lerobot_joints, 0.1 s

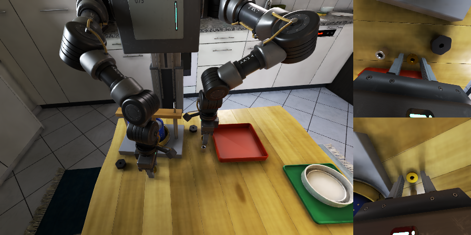R joints 84 -10 -127 57 -56 14 77, 553 -13 782, 0 0 -100, 100 -7 0, 44. L joints 84 26 -123 113 -58 -18 79, 395 200 782, 0 0 -100, -100 7 0, 44. Torso joints 751. Base. Camera 871 103 1324, -75 -4 -66, -3 100 -3
{"right_j1.pos": 83.6, "right_j2.pos": -9.6, "right_j3.pos": -127.2, "right_j4.pos": 56.9, "right_j5.pos": -55.7, "right_j6.pos": 13.9, "right_j7.pos": 76.9, "right_grip.pos": 40, "left_j1.pos": 84.0, "left_j2.pos": 25.7, "left_j3.pos": -123.3, "left_j4.pos": 112.7, "left_j5.pos": -57.9, "left_j6.pos": -17.5, "left_j7.pos": 79.2, "left_grip.pos": 40, "t1.pos": 751.3, "forward.pos": 0.0, "left.pos": 0.0, "turn_left.pos": 0.0}

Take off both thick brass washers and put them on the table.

{"right_j1.pos": 83.9, "right_j2.pos": -9.4, "right_j3.pos": -127.0, "right_j4.pos": 57.4, "right_j5.pos": -55.9, "right_j6.pos": 13.7, "right_j7.pos": 77.1, "right_grip.pos": 40, "left_j1.pos": 84.5, "left_j2.pos": 25.8, "left_j3.pos": -123.1, "left_j4.pos": 113.2, "left_j5.pos": -58.3, "left_j6.pos": -17.2, "left_j7.pos": 79.6, "left_grip.pos": 40, "t1.pos": 751.4, "forward.pos": 0.1, "left.pos": 0.0, "turn_left.pos": 0.0}
